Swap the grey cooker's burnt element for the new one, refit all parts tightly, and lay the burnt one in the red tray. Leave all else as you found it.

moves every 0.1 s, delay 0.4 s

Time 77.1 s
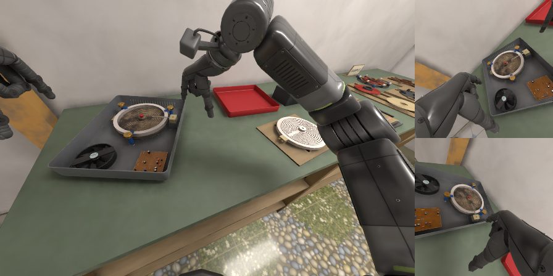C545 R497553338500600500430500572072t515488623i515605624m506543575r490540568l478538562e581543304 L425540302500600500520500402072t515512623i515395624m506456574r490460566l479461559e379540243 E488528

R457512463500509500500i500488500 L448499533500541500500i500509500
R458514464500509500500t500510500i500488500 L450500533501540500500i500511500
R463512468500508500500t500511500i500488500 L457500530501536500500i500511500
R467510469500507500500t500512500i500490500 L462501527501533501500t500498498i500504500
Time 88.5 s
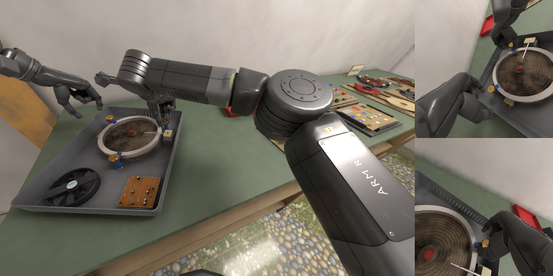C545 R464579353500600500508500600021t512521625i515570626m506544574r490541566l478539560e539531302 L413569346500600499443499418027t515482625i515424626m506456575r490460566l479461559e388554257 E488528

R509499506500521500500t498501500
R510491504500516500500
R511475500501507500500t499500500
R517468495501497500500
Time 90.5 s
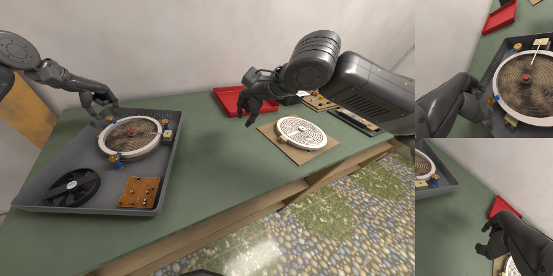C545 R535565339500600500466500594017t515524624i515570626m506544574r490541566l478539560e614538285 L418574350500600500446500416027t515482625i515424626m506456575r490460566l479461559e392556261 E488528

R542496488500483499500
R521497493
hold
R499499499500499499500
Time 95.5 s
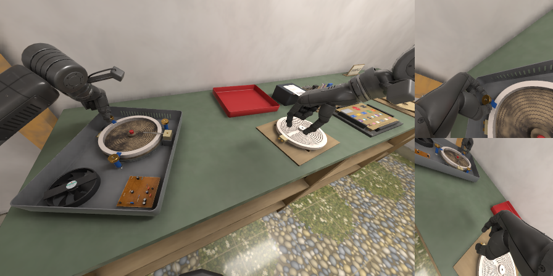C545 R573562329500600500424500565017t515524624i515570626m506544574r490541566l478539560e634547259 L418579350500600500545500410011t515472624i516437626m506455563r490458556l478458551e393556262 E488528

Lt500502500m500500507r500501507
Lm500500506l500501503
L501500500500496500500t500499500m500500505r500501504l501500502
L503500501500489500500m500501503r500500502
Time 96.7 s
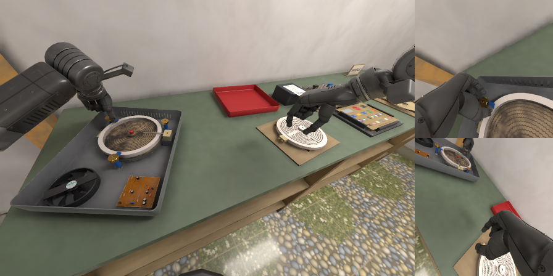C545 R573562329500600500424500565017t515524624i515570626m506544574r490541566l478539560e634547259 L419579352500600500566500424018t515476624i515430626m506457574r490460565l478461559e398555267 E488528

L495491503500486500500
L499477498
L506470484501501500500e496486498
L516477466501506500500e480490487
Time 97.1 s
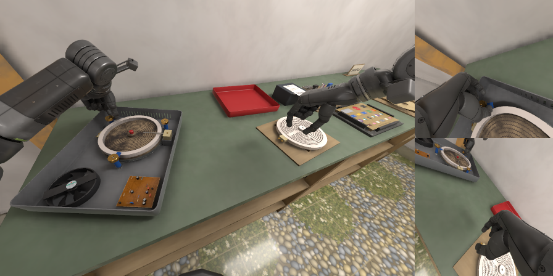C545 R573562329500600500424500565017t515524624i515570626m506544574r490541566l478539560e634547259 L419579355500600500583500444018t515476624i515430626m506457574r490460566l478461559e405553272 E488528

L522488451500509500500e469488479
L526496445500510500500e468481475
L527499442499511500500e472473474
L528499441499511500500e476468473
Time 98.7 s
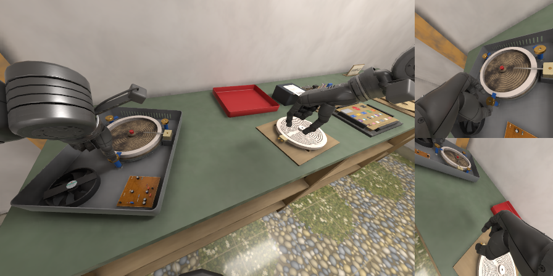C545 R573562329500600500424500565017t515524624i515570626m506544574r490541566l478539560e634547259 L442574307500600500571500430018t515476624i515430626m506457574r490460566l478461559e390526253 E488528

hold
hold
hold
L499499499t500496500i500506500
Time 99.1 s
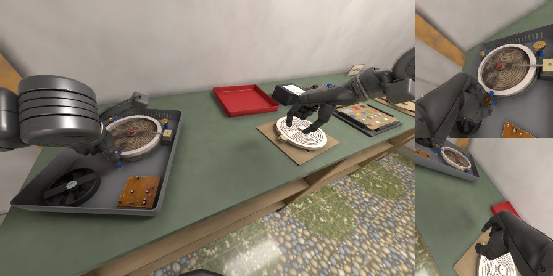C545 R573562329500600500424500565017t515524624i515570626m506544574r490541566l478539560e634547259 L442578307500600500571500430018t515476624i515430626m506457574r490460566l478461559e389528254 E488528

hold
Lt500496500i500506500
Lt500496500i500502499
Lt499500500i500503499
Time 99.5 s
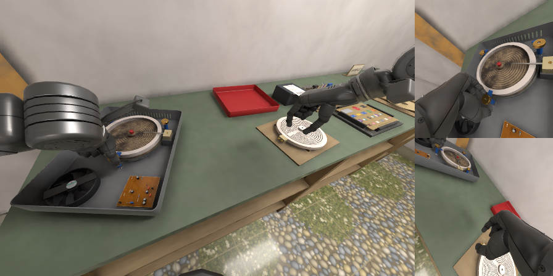C545 R573562329500600500424500565017t515524624i515570626m506544574r490541566l478539560e634547259 L442579307500600500571500430017t515476624i515431626m506457574r490460566l478461559e389529254 E488528

Lt500493498i501510497m500500499r500500499l501500499
Lt501486496i503518495m500500497r500500497l501500497
Lt502481494i504522493
Lm500500497r500500497l501500497
Lm500500497r500500497l500500498
L500499499500493500500m500500497l500500498e507491504
L500499499500479500500m500500497r500500497l500500498e519477509
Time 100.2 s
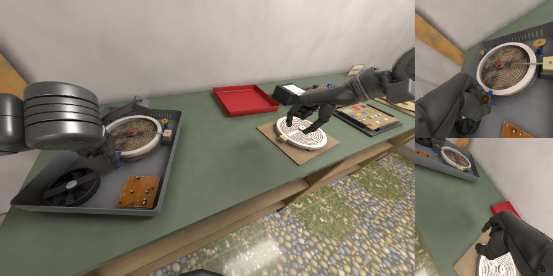C545 R573562329500600500424500565017t515524624i515570626m506544574r490541566l478539560e634547259 L442579307500600500571500430010t515471624i515436625m506457573r490460565l479461558e389529254 E488528

L500499499500468500500e529466512
L500499499500464500500m500500497r499500497l500499498e533463511
L500500499500464500500e535467510
L500498498500464500500t506482495m500500497r500499498l500499498e536467507
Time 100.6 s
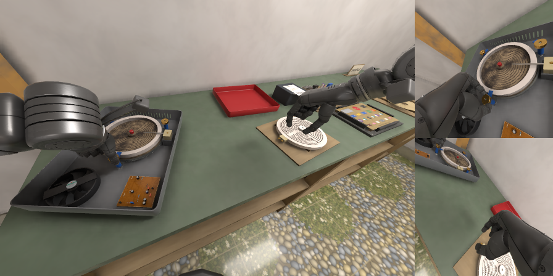C545 R573562329500600500424500565017t515524624i515570626m506544574r490541566l478539560e634547259 L442579307500600500573500432009t515471624i516437626m507457569r491460561l479461555e390528254 E488528

L499499498500464500500e533476508
L500499498500463500500e531483509
L500499499500471500500m500499498r499499499l500499499e523489507
L500499499500485500500
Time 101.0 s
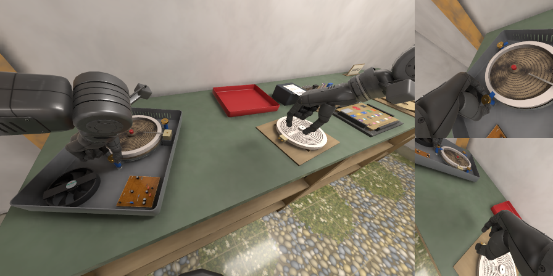C545 R573562329500600500424500565017t515524624i515570626m506544574r490541566l478539560e634547259 L442579307500600500596500472008t512470624i517438626m507456566r490460558l479460553e402514258 E488528

hold
L499499499t506482494m500499500r500498499
hold
Lt504486496i501515495r500499500
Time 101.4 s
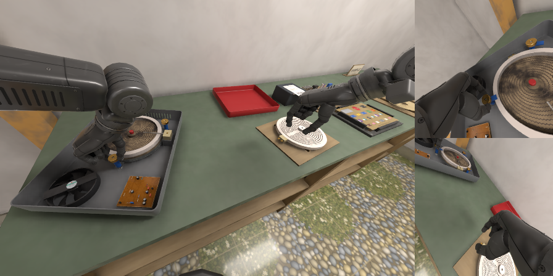C545 R573562329500600500424500565017t515524624i515570626m506544574r490541566l478539560e634547259 L442579307500600500598500520009t514470624i517438626m507456564r490459557l478459551e414506261 E488528

Lt501495499i500505499r500501500
Lt499500500i500499500m500501500
Lt500501500r500501500
Lt500502500i500499500
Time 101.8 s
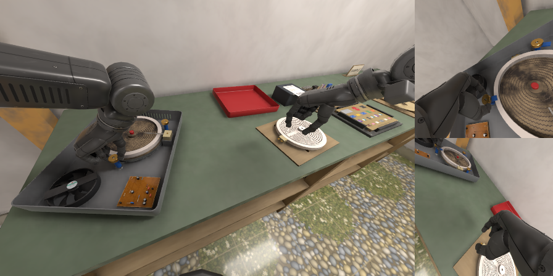C545 R572563329500600500424500565017t515524624i515570626m506544574r490541566l478539560e634547259 L442579307500600500597500523009t515471624i517438626m507455563r490457556l478458551e414506262 E488528

Lt500502500i500498500
Lt500505500i500494500m500500502r500501502l500501501
Lt501504500m500501506r500502503
Lt501502500i499497499r500501505l500501504
Lm500500506
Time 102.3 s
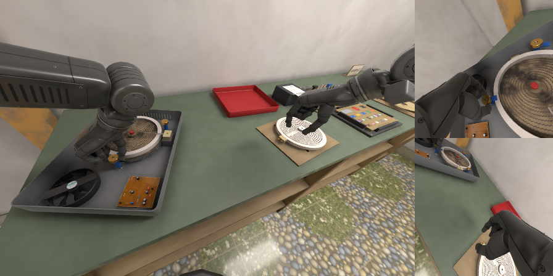C545 R572563329500600500424500565017t515524624i515570626m506544574r490541566l478539560e634547259 L442579307500600500597500523013t514473624i516435626m507456563r490458556l478458551e414506262 E488528

L499499499500503500500m500500506r500500503l501501506
L499499499500518500500r500500502
L499499499500535500500r500500502l501501504
L499499499500545500500r500500502e480496482
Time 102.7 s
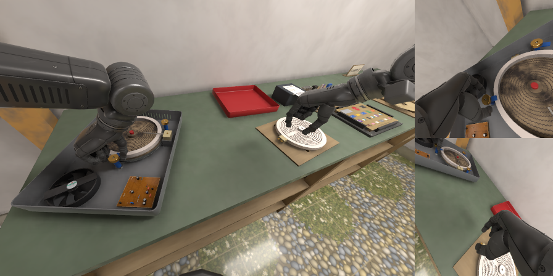C545 R572563329500600500424500565017t515524624i515570626m506544574r490541566l478539560e634547259 L442579307500600500597500523018t515477624i516430625m507457568r490460560l478460553e414506262 E488528

L500499499500547499500r500500502
L500499499500547499500r500500502
L500499499500547500500r500500502
L499499499500546500500e459523476
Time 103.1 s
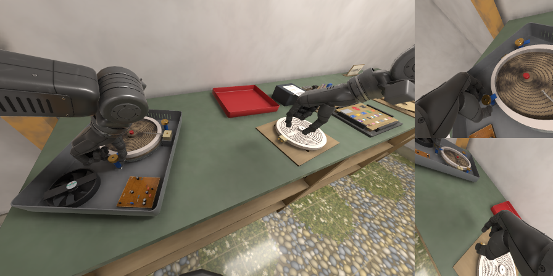C545 R572563329500600500424500565017t515524624i515570626m506544574r490541566l478539560e634547259 L442579307500600500600500491018t515477624i515430625m507457574r490460563l479461559e411506259 E488528

L499499499500547500500
L499500499500547499500
L499499499500547500500e468524469
L500499499500547500500
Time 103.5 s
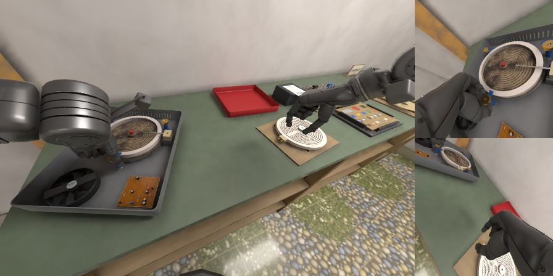C545 R572562329500600500424500565017t515524624i515570626m506544574r490541566l478539560e634547259 L442579307500600499573500432018t515477624i515430625m507457574r490460566l479461560e399507250 E488528

L500499499500546499500
L499499499500546499500e482522480
L499499499500545499500
L499499499501544499500
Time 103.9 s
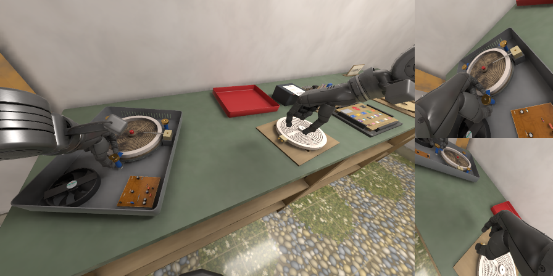C545 R573562329500600500424500565017t515524624i515570626m506544574r490541566l478539560e634547259 L442579307500600499524499403018t515477624i515430625m507457574r490460566l479461560e384518238 E488528

L500500499501544500500e494525505
L499500499501545500500
L500499499500546500500
L502487501500533500500
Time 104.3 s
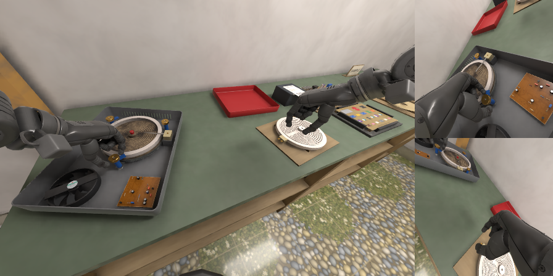C545 R573562330500600500424500565017t515524624i515570626m506544574r490541566l478539560e634547259 L443579307500600499455499411018t515477624i515430625m507457574r490460566l479461560e377526230 E488528

L506473504500511500500
L517471514500486500500e512480512
L530481526500468500500e519469518
L538493534500459500500e528464526
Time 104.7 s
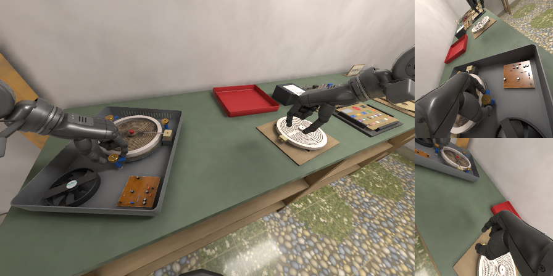C545 R573562329500600500424500565017t515524624i515570626m506544574r490541566l478539560e634547259 L443579307500600500412500453018t515477624i515430625m507457574r490460566l479461560e376535234 E488528

L540498536501456500500e537460530
L540500536501456500500
L541499536501455501500
L536503532501460501500
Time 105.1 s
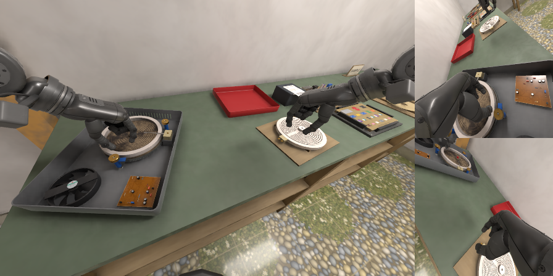C545 R573562329500600500424500565017t515524624i515570626m506544574r490541566l478539560e634547259 L449570313500600499420499440018t515477624i515430625m507457574r490460566l479461560e380528240 E488528

L527510524502470500500
L515511514502482500500e530493517
L505506506501492500500e516496508
hold
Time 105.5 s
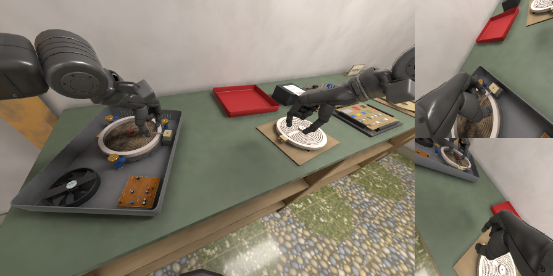C545 R573562329500600500424500565017t515524624i515570626m506544574r490541566l478539560e634547259 L467570330500600498476498403018t515477624i515430625m507457574r490460566l479461560e398512253 E488528

hold
hold
L500507499t500505500i500496500
L500515498i500495500
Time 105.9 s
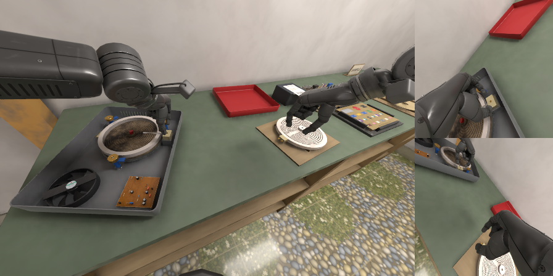C545 R572562329500600500424500565017t515524624i515570626m506544574r490541566l478539560e634547259 L472573335500600500499500400018t515477624i515430625m507457574r490460566l479461560e411508261 E488528

L499519498
L499517498
L499510498
L499503499
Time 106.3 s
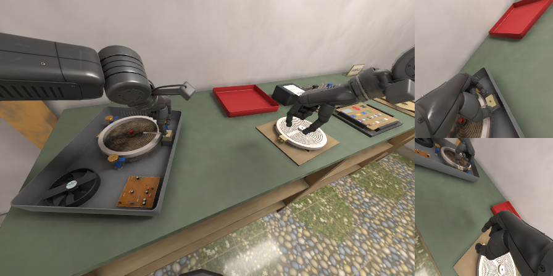C545 R572562329500600500424500565017t515524624i515570626m506544574r490541566l478539560e634547259 L473575336500600500498500400022t515479624i515428625m507457574r490460566l479461560e412508262 E488528

hold
hold
hold
Lt500494500i500504500
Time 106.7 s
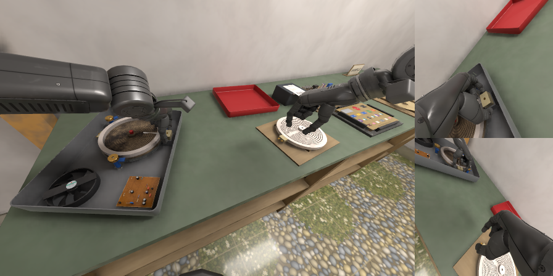C545 R572562329500600500424500565017t515524624i515570626m506544574r490541566l478539560e634547259 L473581335500600500498500400026t515481624i515425625m507457574r490460566l479461560e411511263 E488528

hold
Li500504500
Lt500496500i500504500
Li500504500
Lt500501500i500504500
Lt500498500i500502500
Lt501491498i501507498m500500499r500500498l500500499
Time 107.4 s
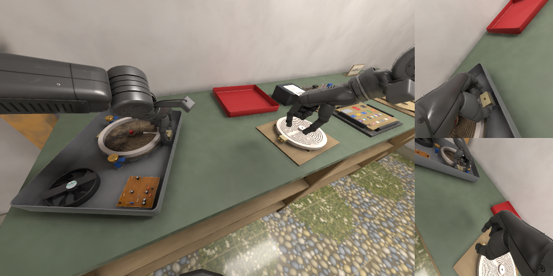C545 R572562329500600500424500565017t515524624i515570626m506544574r490541566l478539560e634547259 L472581335500600500498500400019t515476624i515428625m507457574r490460566l479461560e411511263 E488528

Lt501484496i501512497m500500497r500500497l500500497
Lt502484496i502514497r500500497l501500497
L500497499t501484496i502514496m500500497r500500497
L500494499m500500497r500500497l501499497
L500483499t501485496m500500497r500500497
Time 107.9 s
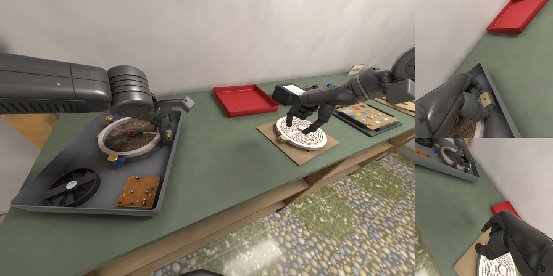C545 R572562329500600500424500565017t515524624i515570626m506544574r490541566l478539560e634547259 L472581335500600500498500400016t515475624i515431625m507457574r490460566l479461559e411511263 E488528

L501467499m500500497r500500497l500500498e504487493
L514463497m500500497r500499497l500500498
L538473493
L558488490m500500497r500499498l500499498e544489514
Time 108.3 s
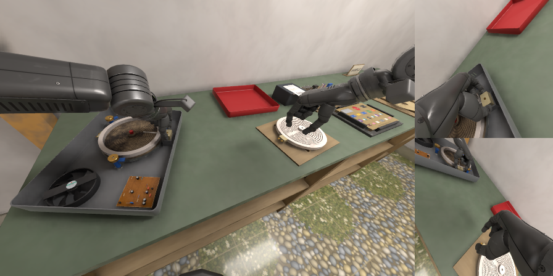C545 R572562329500600500424500565017t515524624i515570626m506544574r490541566l478539560e634547259 L473581335500600500498500400014t515474624i516432625m507457570r490460562l479461556e411511263 E488528

L569495490e554491516
L571498489e559495516
L569500489t502485496m500499499r499499499l500499499
L562506490e548513517
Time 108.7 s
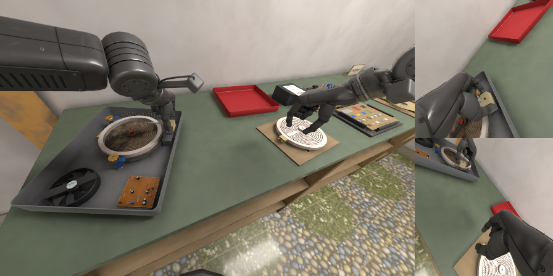C545 R573562329500600500424500565017t515524624i515570626m506544574r490541566l478539560e634547259 L479569335500600500498500400014t515473624i516432625m507457566r490459558l479460553e416505262 E488528

L548518492e535526521
L529530495m500499499r500498499e519535523
L513537497e505539522
Re500499500 L502540498e498541520
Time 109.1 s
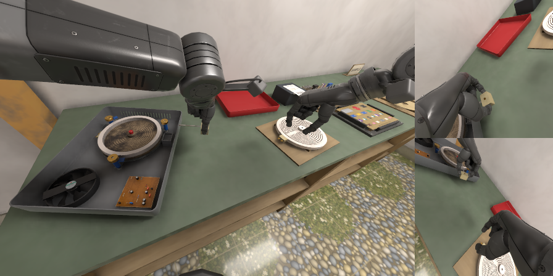C545 R572562329500600500424500565017t515524624i515570626m506544574r490541566l478539560e633547259 L507568331500600500498500400014t515473624i516432625m507456564r490459557l479459552e438503268 E488528

L499539498e495543518
L499530498e497535513
L499515499e499520507
hold
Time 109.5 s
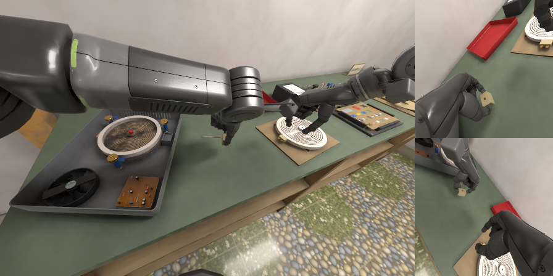C545 R572562329500600500424500565017t515524624i515570626m506544574r490541566l478539560e633547259 L521579329500600499499499400015t515473624i516432625m507455563r490457556l478458551e447515276 E488528

hold
hold
Lt501489497i501511497
Lt500496499i500504499
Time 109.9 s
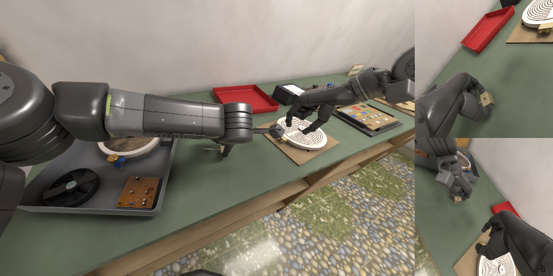C545 R572562329500600500424500565017t515524624i515570626m506544574r490541566l478539560e634546259 L522591329500600500498500400015t515474624i516432625m507455562r490457556l478458551e445528282 E488528

Lt500501500i500499500
Lt500501500i500499500
Lt500502500i500498500
Lt500502500i500498500
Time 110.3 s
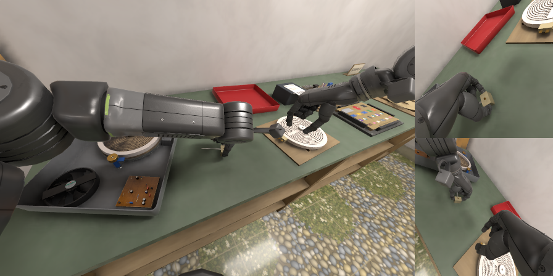C545 R572562329500600500424500565017t515524624i515570626m506544574r490541566l478539560e633546259 L521591328500600500498500400016t515474624i516432625m507455562r490457556l478458551e445528282 E488528

Lt500507500i500495500m500501502r500501501l500501501
Lm500501506r500500503l501502503
Lr500501504l501502505
Lm500500506r500502507l500501503
L500497499i500499500m499500506l500500502
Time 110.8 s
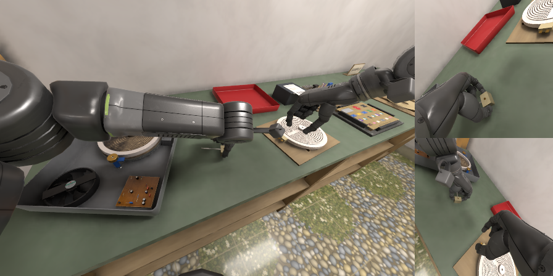C545 R572562329500600500424500565017t515524624i515570626m506544574r490541566l478539560e633546259 L521591329500600500498500400020t515477624i515428625m507455562r490457556l478459551e445528282 E488528

L500485499r500500503l500500502e499504501
L500472499m500500503r500500502e497508502
L499464499r500500502l500500502e498507502
L498464499
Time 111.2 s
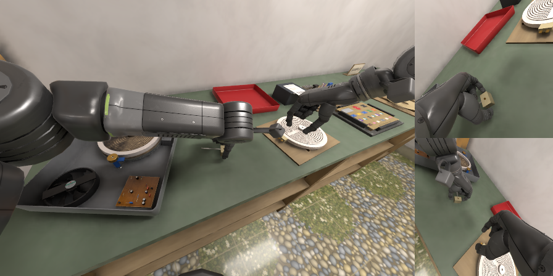C545 R572562329500600500424500565017t515524624i515570626m506544574r490541566l478539560e633546259 L521591329500600500498500400027t515482624i515425625m507456570r490459562l478461555e445528282 E488528

L499464499r500501501l500500502
L500466499
L500478499l501500501
Ll501500501
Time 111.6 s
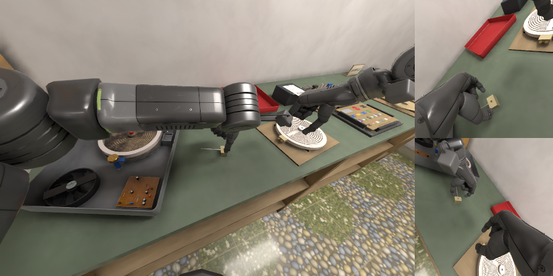C545 R572562329500600500424500565017t515524624i515570626m506544574r490541566l478539560e633546259 L522581329500600500498500400028t515483624i515424625m506456574r490459565l478461558e444530282 E488528

hold
hold
hold
Lt500501500i500498500m500501501
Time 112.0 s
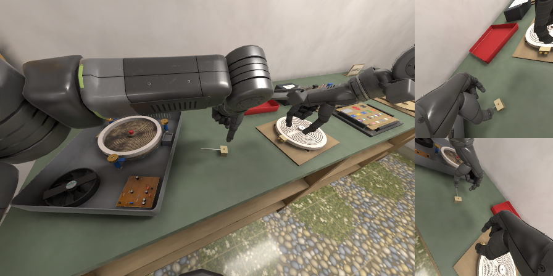C545 R572562329500600500424500565017t515524624i515570626m506544574r490541566l478539560e633547259 L522570329500600500498500400028t515483624i515424625m506456574r490460566l479461559e444525281 E488528

Lt500507501i501491502m499500512
Lt500517502i504481502m498487534
Lt500525500i506479500m499456547
Lt500522497i506481497m501442536
Li505489497m502453515
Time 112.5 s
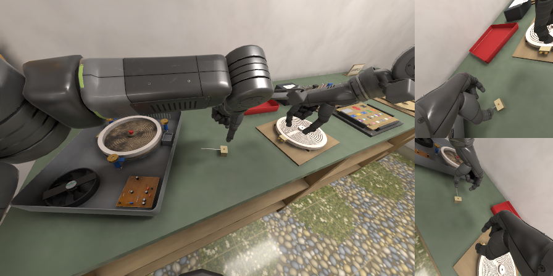C545 R572562329500600500424500565017t515524624i515570626m506544574r490541566l478539560e633547259 L522570329500600500498500400028t515483624i515424625m506456574r490460566l479461560e444525281 E488528

Lm501475502
hold
hold
hold
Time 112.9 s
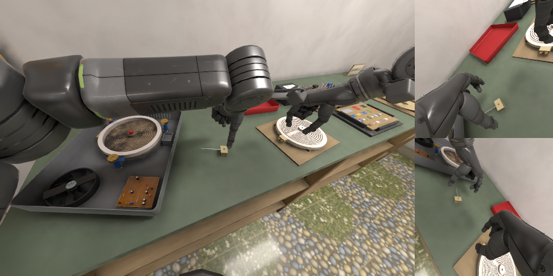C545 R572562329500600500424500565017t515524624i515570626m506544574r490541566l478539560e633547259 L522570329500600500498500400091t515509624i522397625m506409626r490460566l479461560e444525281 E488528

L481498504500497500500t500489502i500509502m500505500
L463498510499494500500t500483502i500515502m500511500e475499497
L446499516499492499500t500484501i500515501m500511500
L440499518498492499500t500488500i500510500m500511500
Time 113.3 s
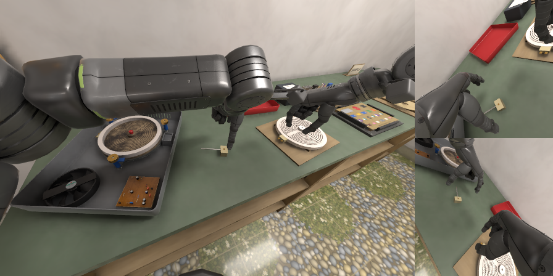C545 R572562329500600500424500565017t515524624i515570626m506544574r490541566l478539560e633547259 L522570329500600500498500400096t515512623i524394624m506394626r490460566l479461560e444525281 E488528

L437499519498492500500t500489500i500509500m500511500
L437498519498491500500t500486500i500510500m500511500e463504490
L438498518499491500500t500486500i500510500m500512500e466503489
L437498518499491500500t500490500i500511500m500512500e469504489
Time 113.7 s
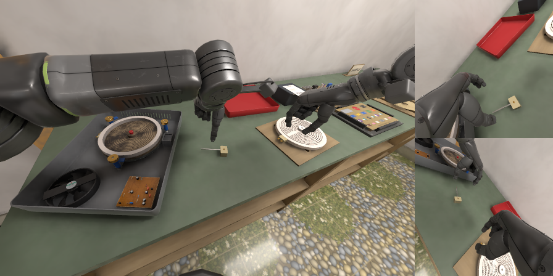C545 R572562329500600500424500565017t515524624i515570626m506544574r490541566l478539560e633547259 L506570334501600499506499400073t515496625i524410626m506404626r490460566l479461560e435525280 E488528

L437499519498491500500t500491500i500513500m500512500e472506489
L437498519498491500500t500493500i500506500m500513500e476504489
L437499519498491500500t500497500i500507500m500506500
L437499519499491500500t500497500m500506500
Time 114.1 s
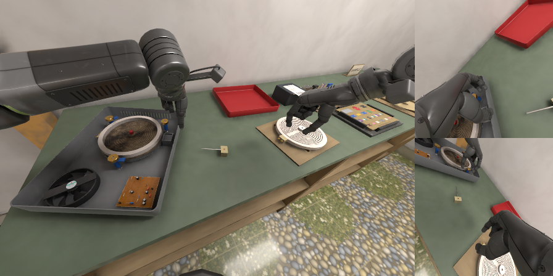C545 R572562329500600500424500565017t515524624i515570626m506544574r490541566l478539560e634546259 L481570341501600496519496402045t515480625i524422626m506419626r490460566l479461560e420527276 E488528

L438500519499491500500t501496499i500505499m500502499l500500499
L441501517499492500500t500499500i500501500m500502500l500501500
L455508512499494500500m500501500l500501500e492505496
L472514507500496500500i500499500l500500501
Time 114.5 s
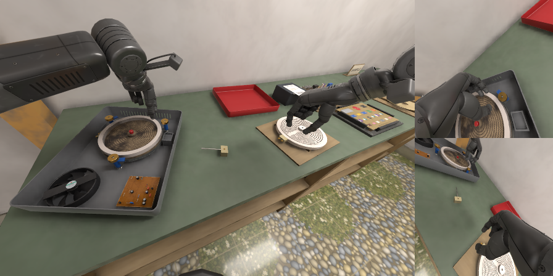C545 R572562329500600500424500565017t515524624i515570626m506544574r490541566l478539560e634547259 L456570349502600493531493405026t515473625i524433626m506432626r490460566l479461560e409529271 E488528

L487512503l500499500
hold
hold
L500498498500500500500
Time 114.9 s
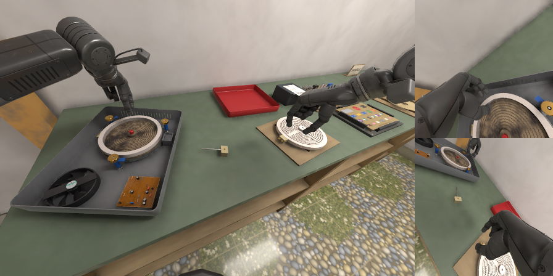C545 R573562329500600500424500565017t515524624i515570626m506544574r490541566l478539560e634547259 L435572355504600492540491409022t515472625i524435626m506434626r490460566l479462560e404532268 E488528

hold
Rt500498500i500502500m500500501
Rt500491502i501511502m500501512
Rt500479501i503522501m499511532
Rt500470499i507529499m498539546
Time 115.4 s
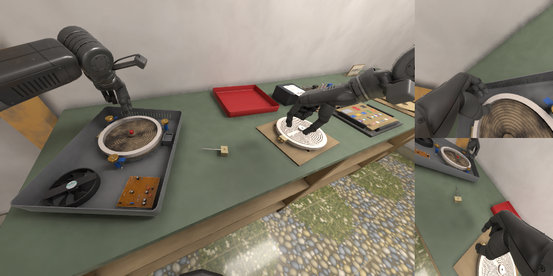C545 R573562329500600500424500565017t515524624i515570626m506544574r490541566l478539560e634547259 L433575356503600492541491409022t515472625i524435625m506435626r490460566l479461560e403534268 E488528

Rt500473497i506524497m501559536
Ri505514497m501545516
Rm502527502
hold
hold
